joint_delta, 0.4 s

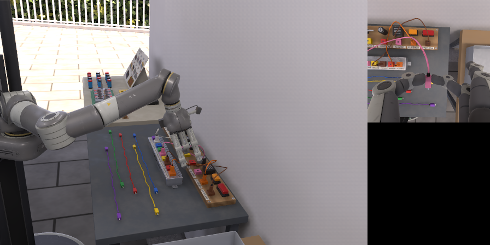R joints 43 85 107 87 125 -112 -36, 727 35 255, 25 12 -96, 45 -89 1, 9, tips 0 -18 157, 30 97 176, 0 14 159, -30 99 175. Torso joints 773. Base. Camera 910 -1108 863, -15 91 -39, 98 19 6

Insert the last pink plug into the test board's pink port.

R485413520589409591728491t500503498i500500500m500493497r500500500 T498 B500500500
